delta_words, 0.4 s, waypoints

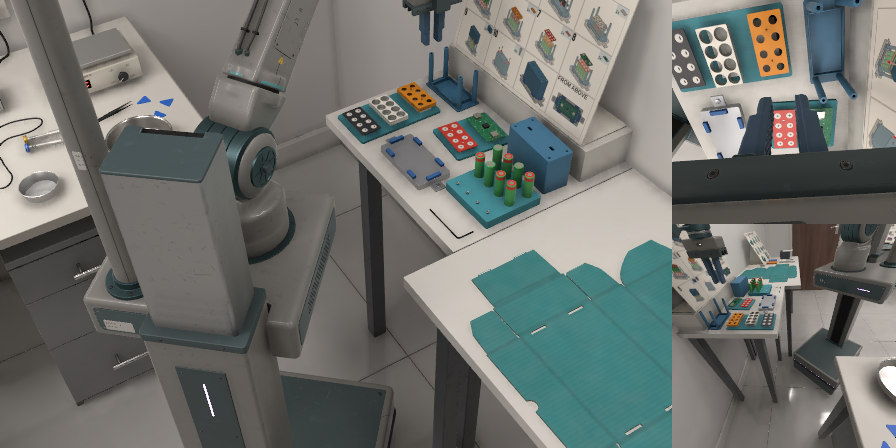R 139 922 1464, 0 100 -1, 91 1 42, 18. Base. Camera 1899, -4 70 71, 100 6 0

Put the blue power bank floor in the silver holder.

R right 30 down 93 away 28 tipaway 1 ccw 4 B500500500
